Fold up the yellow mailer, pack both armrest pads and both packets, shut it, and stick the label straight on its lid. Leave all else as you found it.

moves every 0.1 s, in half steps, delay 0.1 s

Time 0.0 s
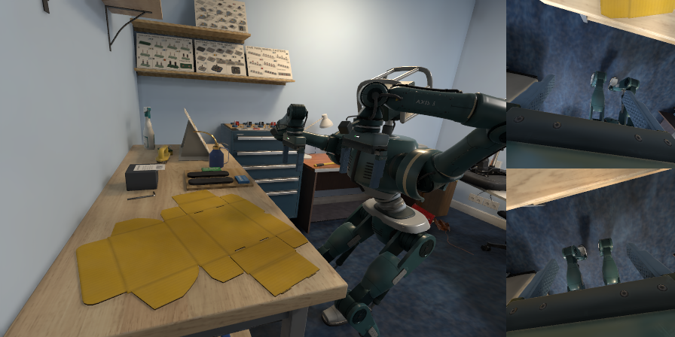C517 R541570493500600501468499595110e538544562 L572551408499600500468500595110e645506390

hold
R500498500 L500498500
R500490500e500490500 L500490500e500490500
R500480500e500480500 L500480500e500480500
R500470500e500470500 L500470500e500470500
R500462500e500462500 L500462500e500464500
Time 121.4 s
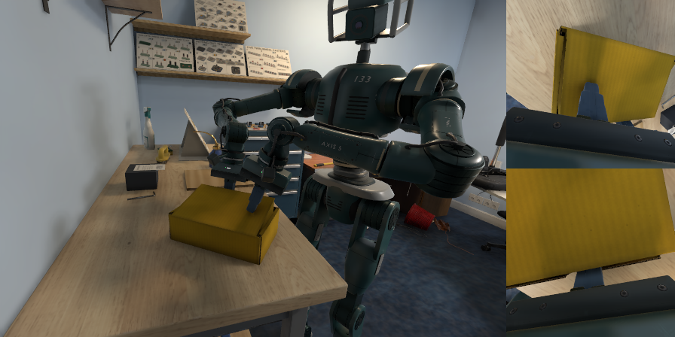C517 R485582420494599484406499535000e471519501 L501571391471595511410469532000e585526354

R504412524e488458526
R498408538500498504500e490456536
R466446562502492518500e494464558
R432488582506484530500 L500506500
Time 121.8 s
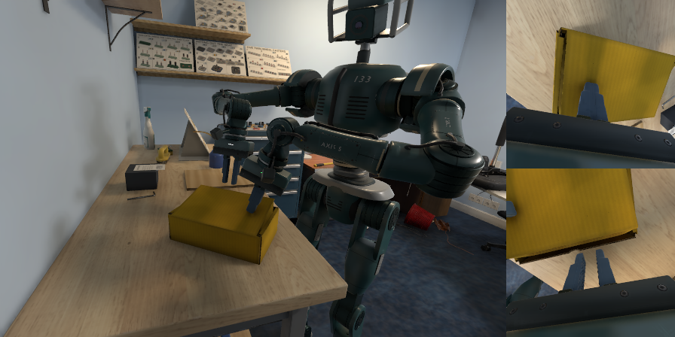C517 R484564426491598484406496533023e469510505 L501571390471595511410469532000e585526354

R416512592508482538500 L500516500
R410516592508482540500 L500526502
R410516592508480540500 L500528500
R410514592508480540500 L500522498
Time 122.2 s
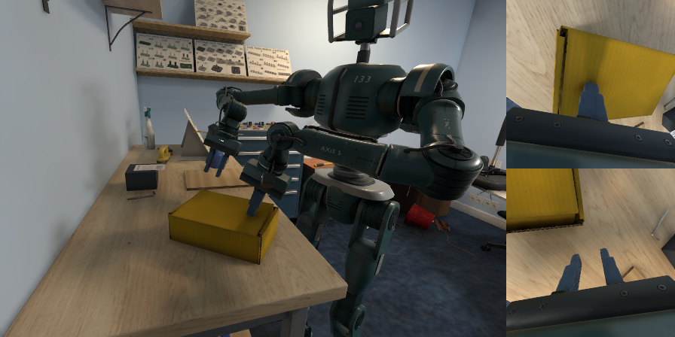C517 R466566446466593485407469520032e470507524 L501574391471595511410469532000e586527354

R412514594508480540500 L500520498e500500500
R412514592508482540500 L500520498
R412512592508482542500
R412512592508480542500 L500508498500500498530
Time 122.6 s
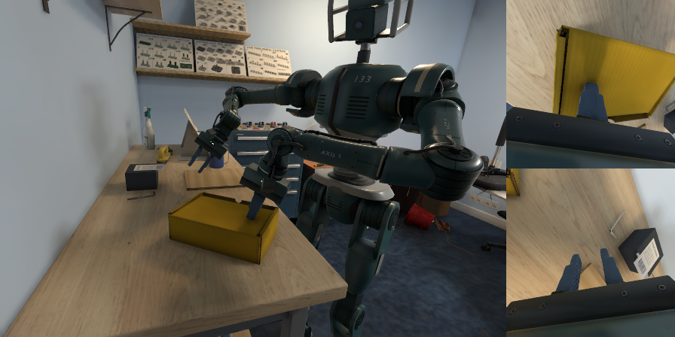C517 R447569465442580483419442504032e478505545 L501576391470595511411468532000e586528354

R412512590508480540500 L500478494498500496500
R412510590508482540500 L500446484496500488500
R416508590508482540500 L498428460486500466500
R422508584506482538500 L500436444480500446500
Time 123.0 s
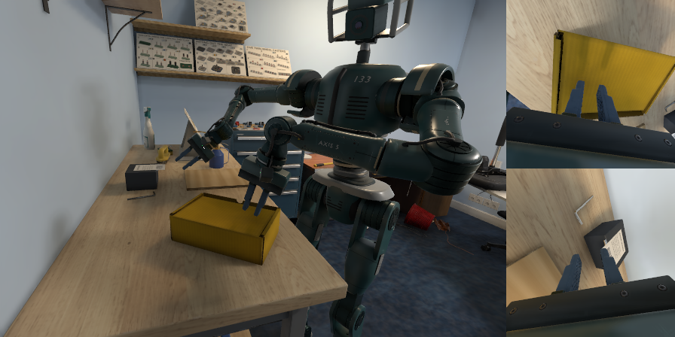C517 R428571485424560477440421490032e488503559 L501569388477597509409475532026e584525354

R452506552504488524500 L500462460486500460500
R484502518 L500486484494500484500
hold
R500498498
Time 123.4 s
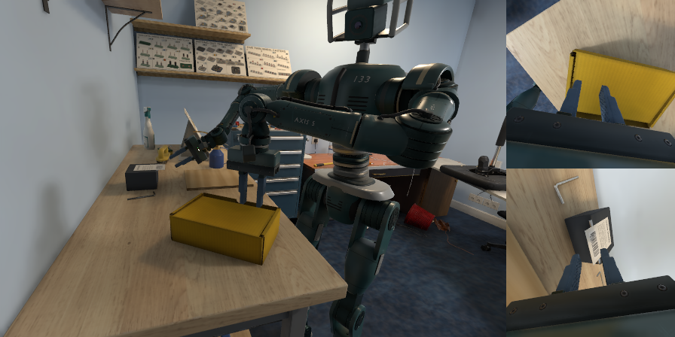C517 R420572494418550473453413483032e492501564 L501562382500600500406500533030e572515358

R494502498500500500492
R478510494
R460516488500502500500
R450520484 L500500500
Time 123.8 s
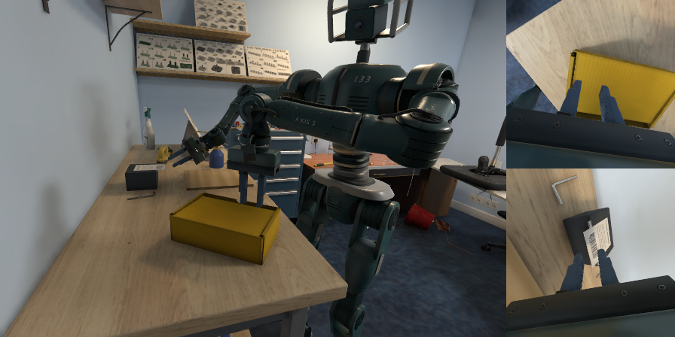C517 R417574493418550473453413483024e491502563 L502562382500600500406500533030e572515358

R452520486500502500487e472514468
R470506492e482500480
R486488496500500500484e496494496
hold
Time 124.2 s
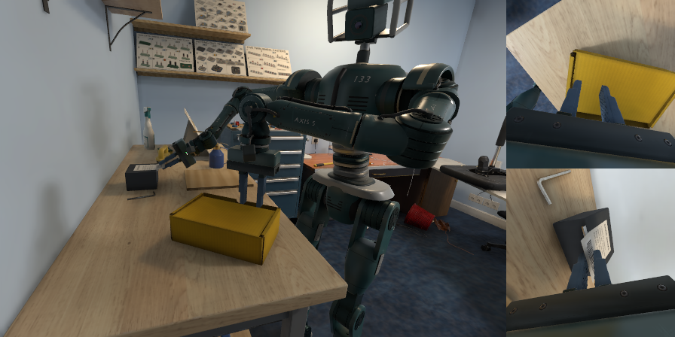C517 R409576491417550474453413484007e486505557 L501562382500600500406500533030e572515358

hold
hold
R500496500
R502472502498500502500
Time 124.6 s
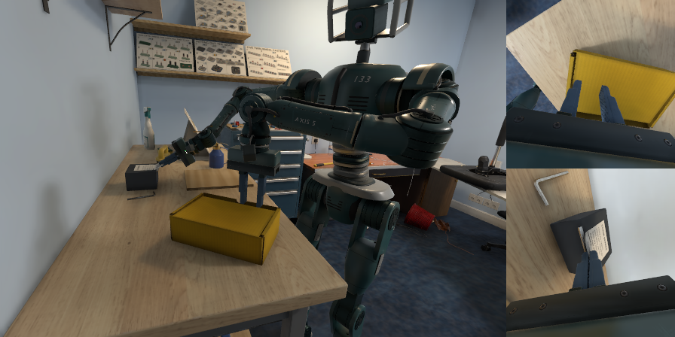C517 R408575491417550474453413484000e486504557 L501562382500600500406500533030e572515358

R504442502496500508500
R506430502496500510500
R506430494498498510500
R522442474498492508500
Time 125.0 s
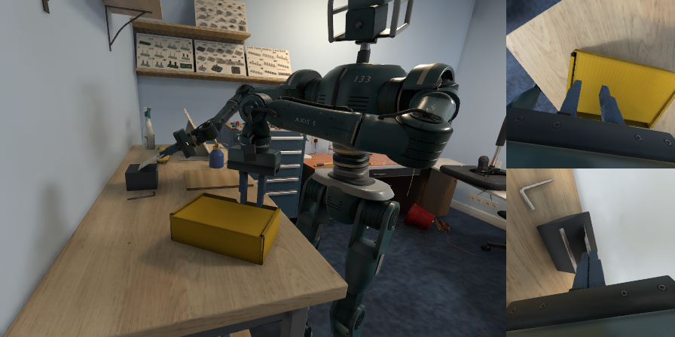C517 R409563491415545473458411486000e489502561 L502562382500600500406500533030e572515358

R540454450496486506500
R562470424494480506500
R578480402494472506500
R588488392496468506500
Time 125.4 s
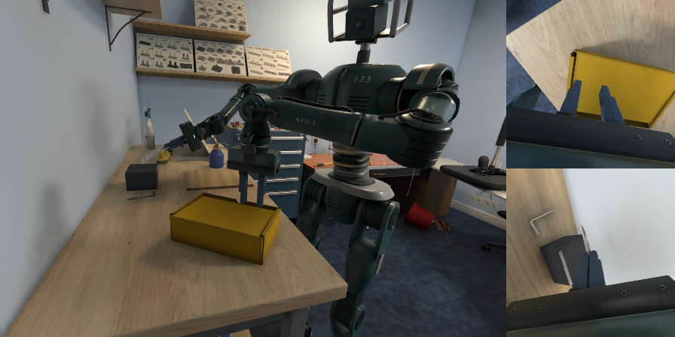C517 R417555481416540463463408484000e491500563 L502562382500600500406500533030e572515358

R590490394496470506500
R592496392496470506500
R590498394494468506500e466518456
R592504396494468506500e464520450
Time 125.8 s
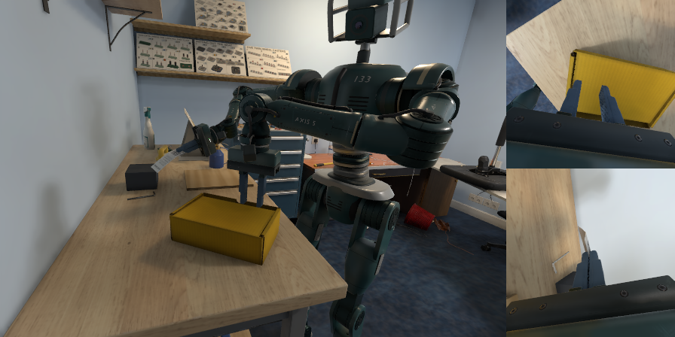C517 R437553458425535444471406480000e486504557 L502562382500600500406500533030e572515358

R592506394494468506500e462526440
R594512396496466504500
R596516398496466504500
R596520400496466506500
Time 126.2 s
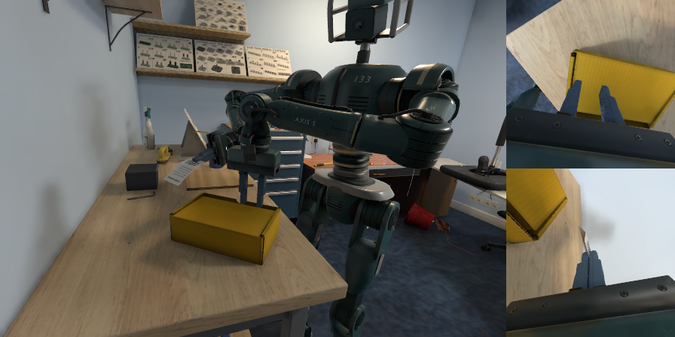C517 R460554433442529424481404477000e478509544 L501562382500600500406500533030e572515358

R594524400496464506500e476538420
R594530402496464504500e482538418
R590530410496466502500e490538422
R556520446498478502500e496522452
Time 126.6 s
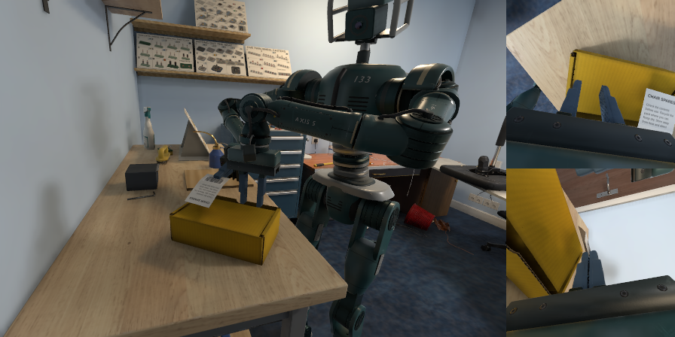C517 R480560411463525411491403477000e473518527 L501562382500600500406500533030e572515358

R520508482
hold
hold
R498500502
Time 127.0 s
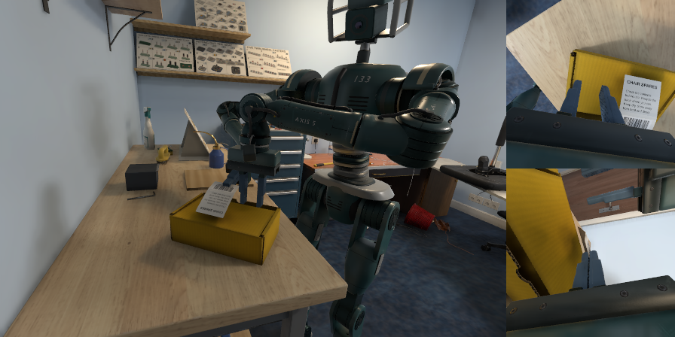C517 R485562407469524408493403477000e473521520 L501562382500600500406500533030e572515358

hold
R498500502
R498500502
hold
hold
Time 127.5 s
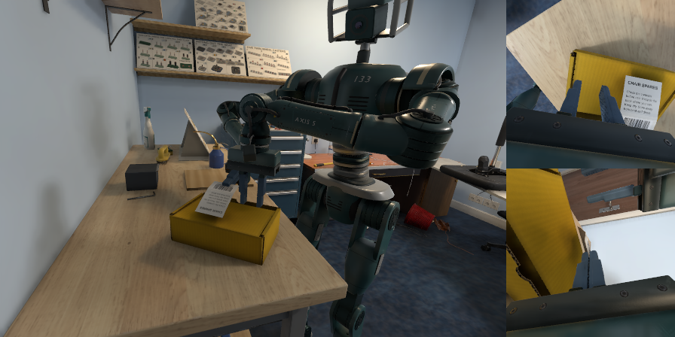C517 R485562407468524408493403477000e473521521 L501562382500600500406500533030e572515358

R504512498500502500500
R510526498500504500500 L492502502
R510536504 L450516514
R504538510 L406534526500498500500
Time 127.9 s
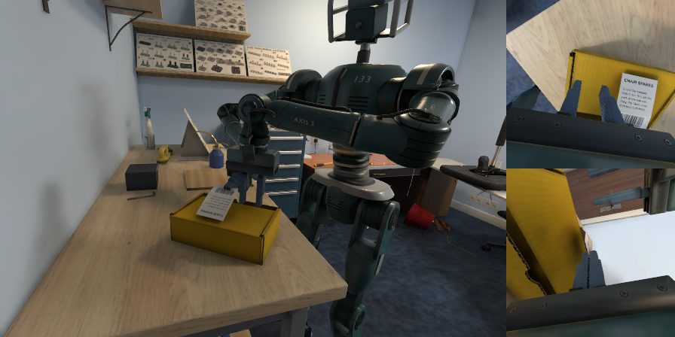C517 R486565407467524409493403477000e473523520 L500563382500600500406500533030e572515358

R502538512 L394552532
R502536510 L408562528
R504522506 L442558518
R502508502500500500514 L476544508
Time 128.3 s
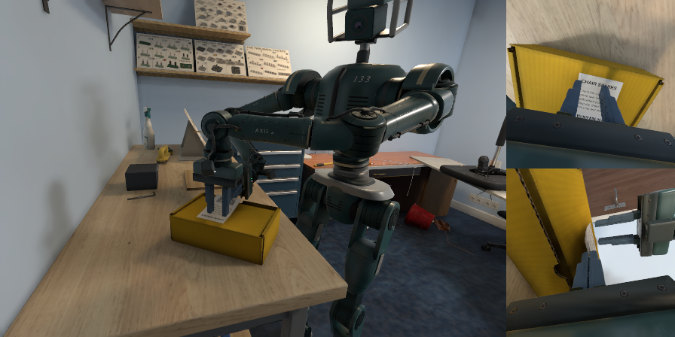C517 R487573409467524409492403477000e475528521 L480574388501600500405501533030e555516376

R500500500500500500509 L494524502
hold
hold
R498502502
